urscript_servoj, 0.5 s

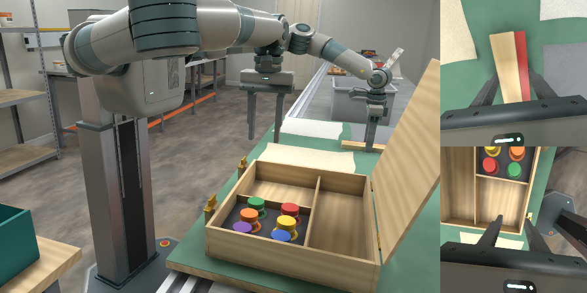R joints 101 27 -93 116 -81 87 -11, 504 -66 177, 0 -1 -100, -98 -18 0, 55. L joints 98 45 -126 62 -69 66 21, 710 494 14, 0 0 -100, -18 98 0, 72. Torso joints 672. Base. Camera 809 -829 447, -46 82 -35, 87 50 1
servoj([1.7613, 0.4638, -1.6303, 2.0264, -1.4096, 1.5240, -0.1961]) # right
rq_move(146) # right
servoj([1.7020, 0.7824, -2.1921, 1.0770, -1.2119, 1.1596, 0.3706]) # left
rq_move(112) # left
set_torso([0.672])
set_base([0.000, 0.000, 0.0000])

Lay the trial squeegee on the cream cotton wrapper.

servoj([1.7609, 0.4641, -1.6306, 2.0275, -1.4107, 1.5234, -0.1953]) # right
servoj([1.7662, 0.8287, -2.1323, 1.1928, -1.2786, 1.2388, 0.4184]) # left
rq_move(124) # left
set_base([0.000, 0.000, -0.0004])
